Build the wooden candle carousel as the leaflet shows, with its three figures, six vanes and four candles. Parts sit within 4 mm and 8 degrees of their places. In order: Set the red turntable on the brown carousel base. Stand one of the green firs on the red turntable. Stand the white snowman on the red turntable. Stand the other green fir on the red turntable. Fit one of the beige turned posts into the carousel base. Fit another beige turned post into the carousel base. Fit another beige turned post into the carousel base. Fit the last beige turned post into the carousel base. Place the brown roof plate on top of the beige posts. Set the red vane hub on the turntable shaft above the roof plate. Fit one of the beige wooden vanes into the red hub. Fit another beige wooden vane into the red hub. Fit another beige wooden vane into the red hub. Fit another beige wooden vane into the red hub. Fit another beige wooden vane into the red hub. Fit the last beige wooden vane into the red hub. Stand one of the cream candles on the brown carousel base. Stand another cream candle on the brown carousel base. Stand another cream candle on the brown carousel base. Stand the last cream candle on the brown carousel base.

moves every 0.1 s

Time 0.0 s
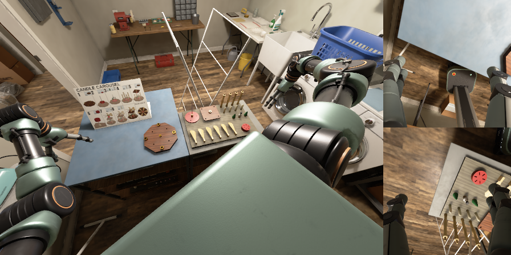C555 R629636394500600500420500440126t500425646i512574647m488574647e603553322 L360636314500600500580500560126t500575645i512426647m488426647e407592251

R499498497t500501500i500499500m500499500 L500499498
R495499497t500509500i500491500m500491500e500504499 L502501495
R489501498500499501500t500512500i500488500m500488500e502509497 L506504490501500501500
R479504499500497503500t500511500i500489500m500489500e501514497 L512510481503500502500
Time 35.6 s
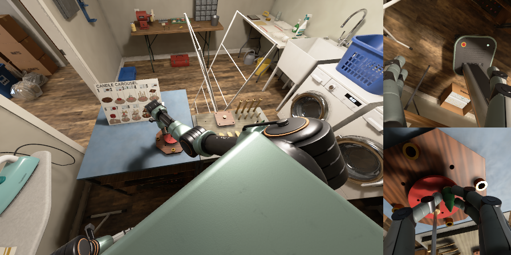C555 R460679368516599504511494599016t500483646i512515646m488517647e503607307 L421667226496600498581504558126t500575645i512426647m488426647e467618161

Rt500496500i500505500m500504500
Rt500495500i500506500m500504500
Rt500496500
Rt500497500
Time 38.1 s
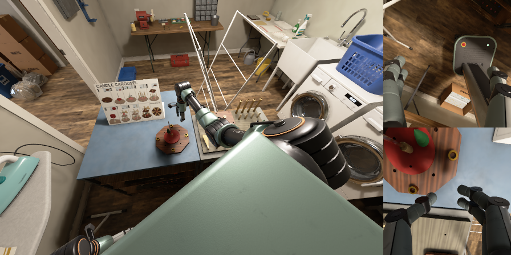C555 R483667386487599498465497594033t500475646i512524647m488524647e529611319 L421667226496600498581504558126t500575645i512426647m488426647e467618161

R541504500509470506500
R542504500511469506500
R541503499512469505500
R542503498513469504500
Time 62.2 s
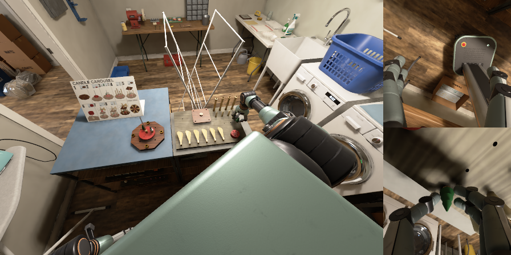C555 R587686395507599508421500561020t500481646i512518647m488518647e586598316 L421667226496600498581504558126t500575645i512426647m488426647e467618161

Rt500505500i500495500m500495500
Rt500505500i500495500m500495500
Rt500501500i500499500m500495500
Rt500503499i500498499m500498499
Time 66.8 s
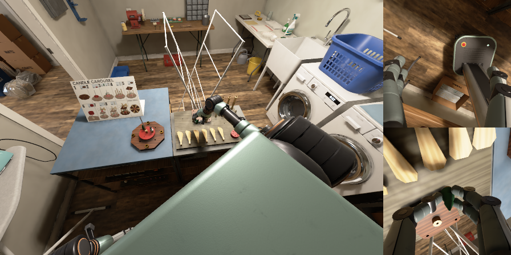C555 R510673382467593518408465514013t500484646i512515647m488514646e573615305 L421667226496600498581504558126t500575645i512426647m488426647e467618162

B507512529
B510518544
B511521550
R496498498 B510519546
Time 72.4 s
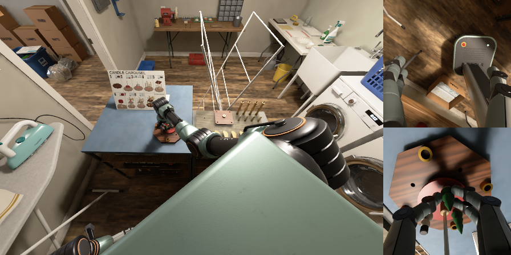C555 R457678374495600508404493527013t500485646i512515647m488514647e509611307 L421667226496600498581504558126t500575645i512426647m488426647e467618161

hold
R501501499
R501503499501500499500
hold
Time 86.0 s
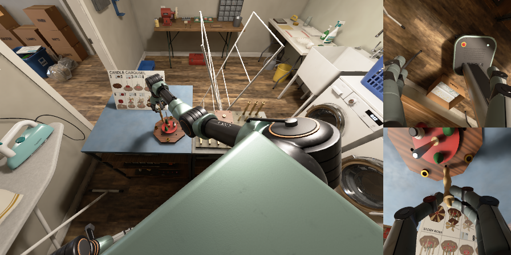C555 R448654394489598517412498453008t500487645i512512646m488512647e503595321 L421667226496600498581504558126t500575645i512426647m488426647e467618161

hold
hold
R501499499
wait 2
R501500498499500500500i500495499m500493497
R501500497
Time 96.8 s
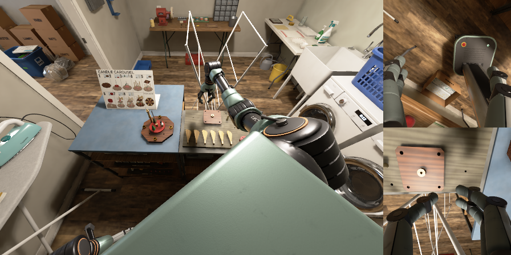C555 R524651409492600501400492497028t500477646i512522647m488521647e552598332 L421667226497600498581504558126t500575645i512426647m488426647e467618161

R518497500500503499500
R531496502501505499500
R541494503501506498500
R549493504501508498500
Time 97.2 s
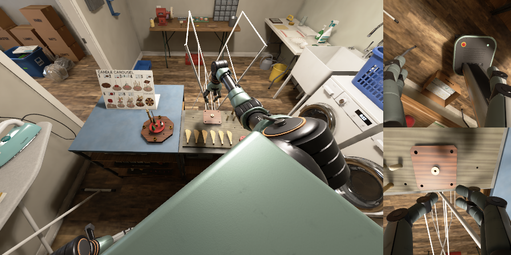C555 R536650410494600502400494503028t500477646i512522647m488521647e559596332 L421667226496600498581504558126t500575645i512426647m488426647e467618161

R552493504502509498500
R554493504502509497500
R555493504502509497500
R554493503503510497500
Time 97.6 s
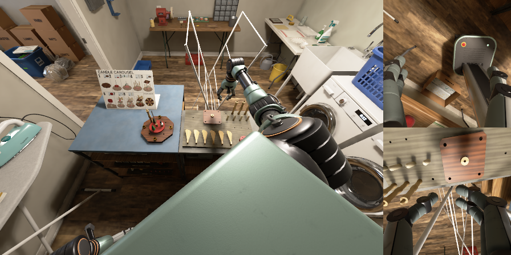C555 R559647412498600505401498517028t500477646i512522647m488521647e573591331 L421667226496600498581504558126t500575645i512426647m488426647e467618161

R552494502503510497500
R544496502503508498500
R536500502503507499500
R520506501502504499500
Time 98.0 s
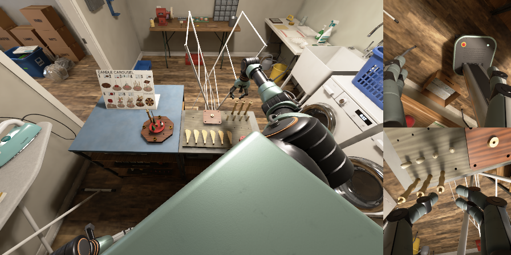C555 R578647414502600509404499529028t500477646i512522647m488521647e582586329 L421667226496600498581504558126t500575645i512426647m488426647e466618161

R508510500501502499500
R500507500
R499502499
hold
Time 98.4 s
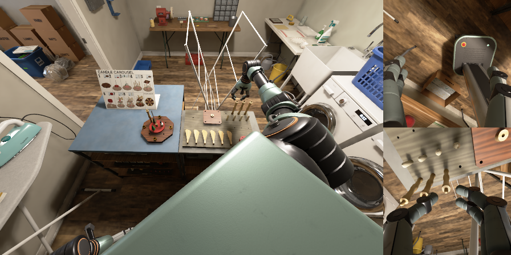C555 R581650414503599510405500531028t500477646i512522647m488521647e581587329 L421667226496600498581504558126t500575645i512426647m488426647e467618161

hold
hold
hold
R500498499
R501498499
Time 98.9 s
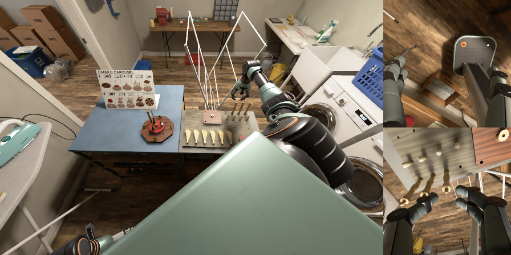C555 R581650414503599510405500531028t500477646i512522647m488521647e581587329 L421667226496600498581504558126t500575645i512426647m488426647e467618161

hold
hold
hold
R500504499
R500509499
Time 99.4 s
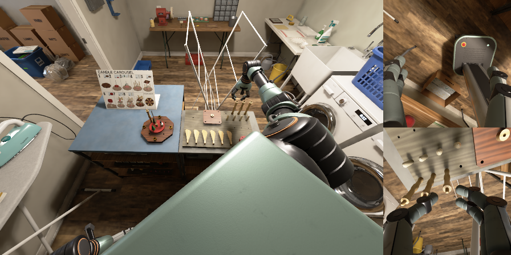C555 R581651414503599510405500531028t500477646i512522647m488521647e581587329 L421667226496600498581504558126t500575645i512426647m488426647e467618161

R500516500
R500519501
R500517501
R500512500
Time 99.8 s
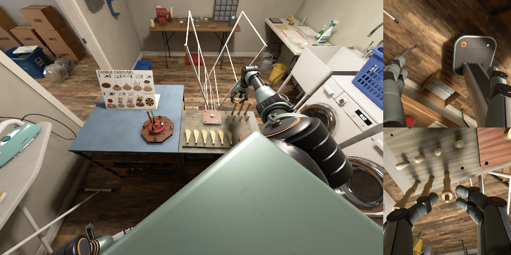C555 R581658415503600510405500531028t500477646i512522647m488521647e576589330 L421667226496600498581504558126t500575645i512426647m488426647e467618161

R500505499
R500501498
hold
Rt500505500i500495500m500495500
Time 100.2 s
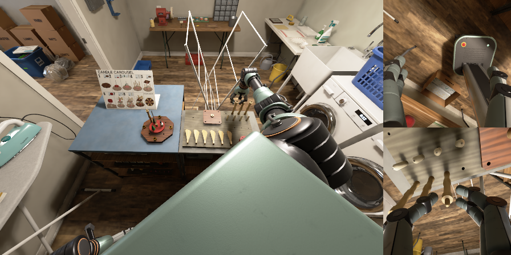C555 R581660415503599510405500531028t500477646i512522647m488521647e576589331 L421667226496600498581504558126t500575645i512426647m488426647e467618161

Rt500506500m500494500
Rt500506500i500495500m500494500
Rt500506500i500495500m500494500
Rt500506500i500495500m500494500
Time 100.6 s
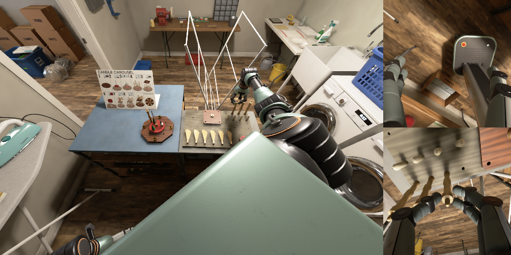C555 R581660415503599510405500531015t500483646i512516647m488515647e576589331 L421667226496600498581504558126t500575645i512426647m488426647e467618161

Rt500506500i500495500m500494500
Rt500501500i500494500m500498500
Rt500500499i500494500m500499499
Rt500505498i500498499m500495498
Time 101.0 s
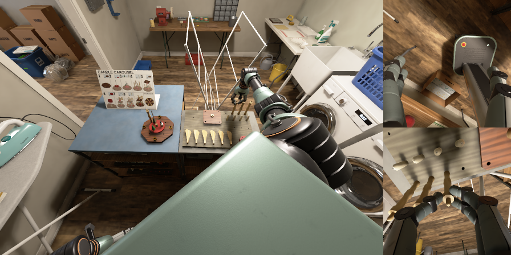C555 R581660415503599510405500531010t500485646i512511647m488513648e576589331 L421667226496600498581504558126t500575645i512426647m488426647e467618161

Rt500510496i500498498m500493497
Rt500509497
R499495499
R500492498i500497499
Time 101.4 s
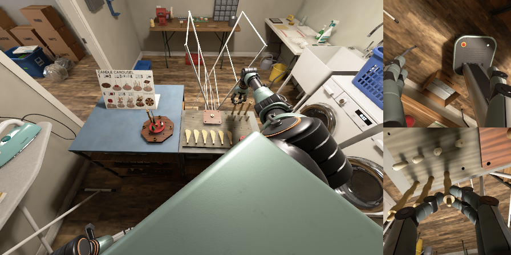C555 R581660415503599510405500531008t500487646i512512646m488513647e576589331 L421667226496600498581504558126t500575645i512426647m488426647e467618161

R500489498i500496499m500492498
R500487498
R500488499m500492497
R500490499
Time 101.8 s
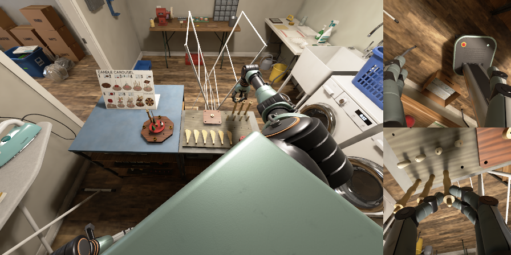C555 R581656415503599510405500531008t500487646i512511647m488513648e578588330 L421667226496600498581504558126t500575645i512426647m488426647e467618161

Ri500496498
R500497498t500508497
hold
Rm500492497
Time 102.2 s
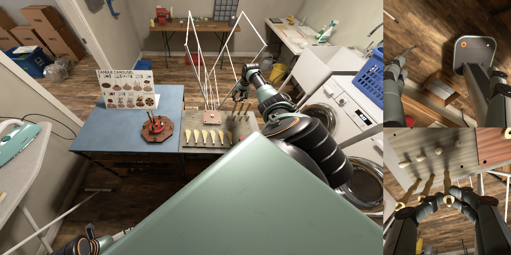C555 R581654415503599510405500531008t500487646i512511646m488513647e579588330 L421667226496600498581504558126t500575645i512426647m488426647e467618161

R500497499
R499492499
R496487498500498500500
R488485496499494500500m500491497
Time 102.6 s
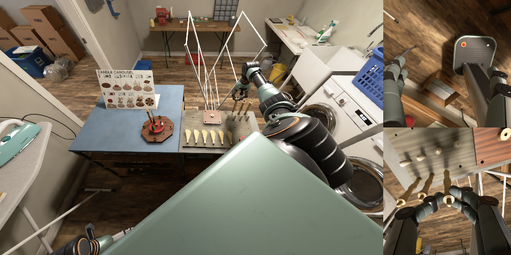C555 R580651415503599510404500529008t500487646i512511646m488513647e579587330 L421667226496600498581504558126t500575645i512426647m488426647e467618161

R478486493497489500500t500509497
R467488490496485500500
R459489488496483500500
R455491485496483500500
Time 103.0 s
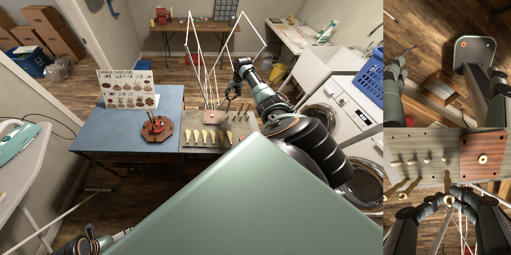C555 R565647411501600505400501506008t500488646i512511646m488513648e577589330 L421667226496600498581504558126t500575645i512426647m488426647e467618161

R454492483495483500500
R453494481495482501500
R452495480495482501500
R452496480495482501500
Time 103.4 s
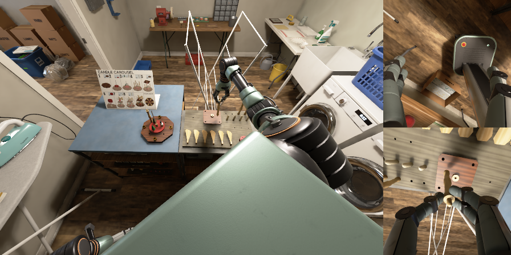C555 R544645403500600498402500479008t500488646i512511646m488513648e570595330 L421667226496600498581504558126t500575645i512426647m488426647e467618161

R451497480496482501500
R450498480498483502500
R450499481500483502500
R450500482501483503500
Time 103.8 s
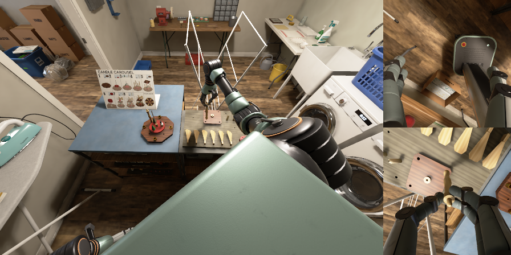C555 R523645396499600496411497454008t500488646i512511646m488513648e558602328 L421667226496600498581504558126t500575645i512426647m488426647e467618161

R449500482501483503500
R449500482501484503500
R450501482502484504500
R450502481502484504500
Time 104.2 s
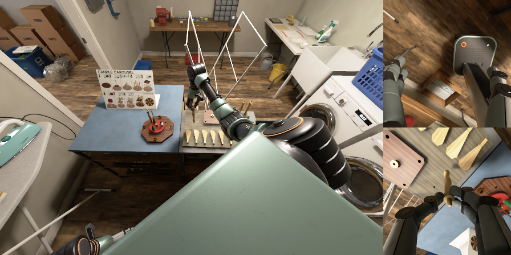C555 R500645389495600497425494434008t500488646i512511646m488513648e544607325 L421667226496600498581504558126t500575645i512426647m488426647e467618161

R450501480502485504500
R451500481502486503500
R451501480502485503500
R450502479502485503500
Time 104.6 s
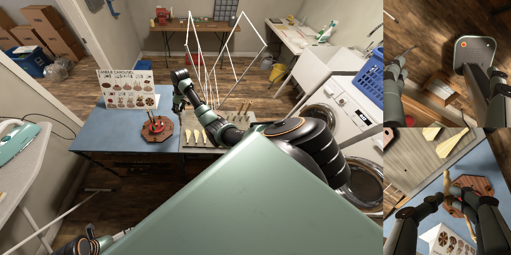C555 R479646381491600498442493419008t500488646i512511646m488513648e528610319 L421667226496600498581504558126t500575645i512426647m488426647e467618161

R451503479503485502500
R452504479503485502500
R454505479503485502500
R460508481503486502500
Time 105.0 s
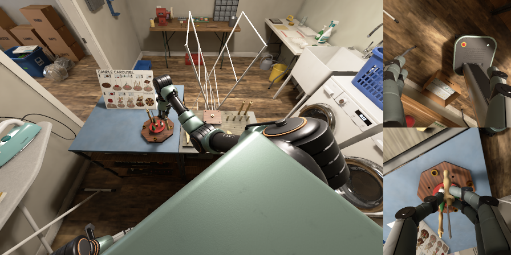C555 R458649372489599500462496408008t500488646i512511646m488513648e513610312 L421667226496600498581504558126t500575645i512426647m488426647e467618161

R468509485503488502500
R482511492502493501500
R493512497
R499508499
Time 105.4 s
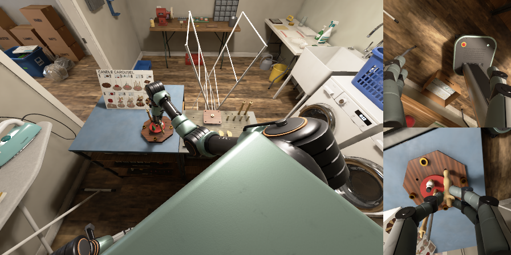C555 R451654370488599501471497404008t500488646i512511646m488513648e507610308 L421667226496600498581504558126t500575645i512426647m488426647e468618161

hold
hold
hold
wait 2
R502500500m500490496
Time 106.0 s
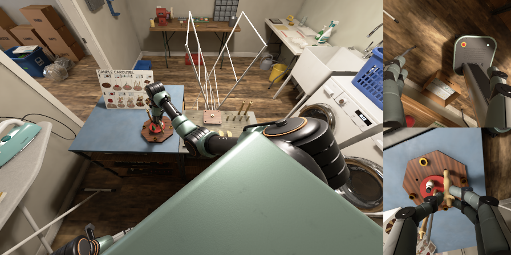C555 R451654370487599501470497405008t500488646i512511646m488513648e507610308 L421667226497600498581504558126t500575645i512426647m488426647e467618161

hold
hold
hold
R502499500
R503500500
